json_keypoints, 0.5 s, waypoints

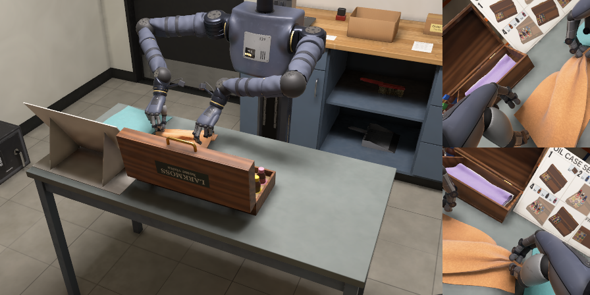R 477 -262 841, 2 18 -98, 100 7 4, 2, tips 16 41 122, 24 57 124, 7 58 124, -10 43 56, -22 42 51. L 468 -61 849, 1 -5 -100, -99 16 -2, 50, tips 15 -14 124, 24 -79 125, 7 -79 125, -9 -40 66, -21 -39 60. Base. Camera 1839 814 1885, -72 -42 -56, -49 87 -1
{"right": {"points": [474.3, -283.2, 959.1, 466.1, -262.9, 840.6, 488.4, -261.3, 841.4], "thumb": [16.0, 40.6, 122.1], "index": [23.7, 57.5, 123.8], "middle": [6.7, 58.3, 123.8], "ring": [-10.4, 43.3, 56.2], "little": [-22.0, 42.0, 51.4]}, "left": {"points": [466.5, -54.5, 968.8, 433.1, -55.3, 848.4, 502.0, -66.5, 849.6], "thumb": [15.0, -14.5, 124.3], "index": [23.8, -79.2, 125.2], "middle": [6.5, -79.5, 125.5], "ring": [-9.4, -40.4, 65.8], "little": [-20.9, -38.9, 59.9]}, "base": [0.0, 0.0, 0.000]}

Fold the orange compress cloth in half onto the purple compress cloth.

{"right": {"points": [474.3, -283.2, 958.9, 467.3, -262.8, 840.4, 487.2, -261.3, 841.2], "thumb": [16.9, 52.5, 116.9], "index": [22.5, 51.9, 121.7], "middle": [6.2, 52.0, 121.0], "ring": [-10.7, 42.7, 56.6], "little": [-21.6, 42.0, 51.4]}, "left": {"points": [466.1, -56.3, 944.2, 432.9, -58.8, 823.8, 502.0, -66.5, 825.0], "thumb": [15.0, -14.6, 124.5], "index": [23.8, -79.3, 125.1], "middle": [6.6, -78.9, 125.2], "ring": [-9.4, -40.2, 65.2], "little": [-20.7, -38.8, 59.9]}}
